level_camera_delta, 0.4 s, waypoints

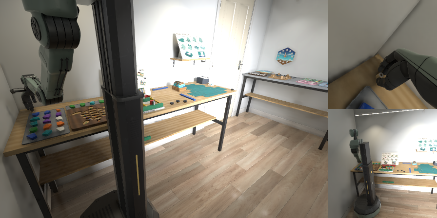R -972 456 1049, -3 100 3, -79 -4 61, 20, tips 20 37 148, 31 76 150, 8 77 150, -14 49 79. Base. Camera 488, 1 39 92, 100 -1 0

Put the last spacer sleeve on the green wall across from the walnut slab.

R500508500500500500489t500503500i500492500m500492500r500500500 B500500500
